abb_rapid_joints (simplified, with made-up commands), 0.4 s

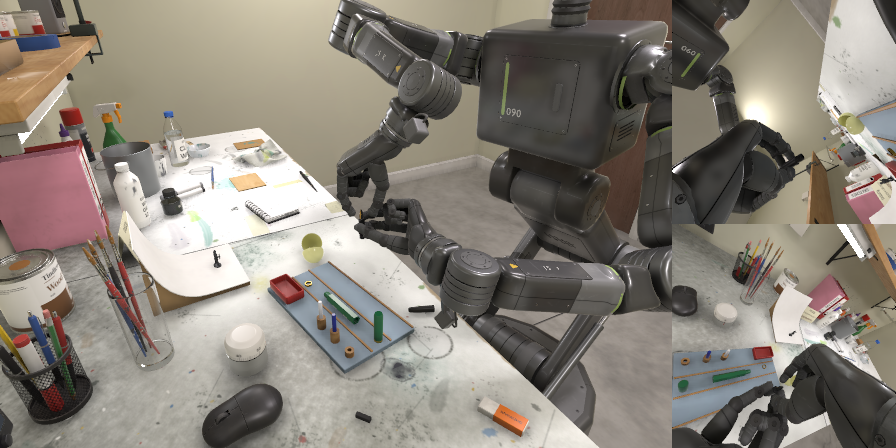R joints 112 7 -107 89 79 -97 122, 510 -27 188, -5 -2 -100, 72 -70 -2, 11, tips 15 29 124, 15 65 126, 6 44 74, -10 40 66, -22 39 59. L joints 42 23 -39 81 -51 66 11, 505 -24 158, 50 -87 2, 86 50 -7, 6, tips 15 -35 124, 25 -57 125, 5 -57 125, -11 -43 56, -22 -42 51. Torso joints 247. Base. Camera 898 478 511, -48 -73 -48, -82 57 -4
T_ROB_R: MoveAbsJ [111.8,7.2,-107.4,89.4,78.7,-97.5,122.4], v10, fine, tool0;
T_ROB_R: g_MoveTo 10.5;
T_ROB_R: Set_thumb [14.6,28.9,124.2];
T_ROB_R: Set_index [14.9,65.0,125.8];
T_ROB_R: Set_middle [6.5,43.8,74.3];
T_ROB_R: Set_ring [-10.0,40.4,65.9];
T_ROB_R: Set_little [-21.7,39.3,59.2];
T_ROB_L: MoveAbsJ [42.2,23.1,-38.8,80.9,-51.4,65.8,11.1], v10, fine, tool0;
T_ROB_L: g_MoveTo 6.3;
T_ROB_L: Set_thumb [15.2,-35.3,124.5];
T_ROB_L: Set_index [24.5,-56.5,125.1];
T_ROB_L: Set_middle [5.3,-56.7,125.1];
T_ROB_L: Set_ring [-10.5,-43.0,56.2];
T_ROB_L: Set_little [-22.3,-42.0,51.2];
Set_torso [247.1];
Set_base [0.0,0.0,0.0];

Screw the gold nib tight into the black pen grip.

T_ROB_R: MoveAbsJ [111.4,25.4,-105.6,104.4,69.1,-68.2,84.3], v200, fine, tool0;
T_ROB_R: g_MoveTo 11.0;
T_ROB_R: Set_thumb [14.6,28.8,124.2];
T_ROB_R: Set_index [14.6,64.7,125.7];
T_ROB_R: Set_middle [6.4,43.8,74.5];
T_ROB_R: Set_ring [-10.0,40.4,66.0];
T_ROB_R: Set_little [-21.1,39.4,58.4];
T_ROB_L: MoveAbsJ [42.1,23.0,-38.8,80.7,-51.4,65.9,10.9], v10, fine, tool0;
T_ROB_L: g_MoveTo 0.0;
T_ROB_L: Set_thumb [16.2,-52.3,117.5];
T_ROB_L: Set_index [22.5,-47.5,122.1];
T_ROB_L: Set_middle [5.3,-49.7,122.1];
T_ROB_L: Set_ring [-10.7,-43.1,55.9];
T_ROB_L: Set_little [-21.9,-42.0,51.2];
Set_base [0.0,0.1,0.0];
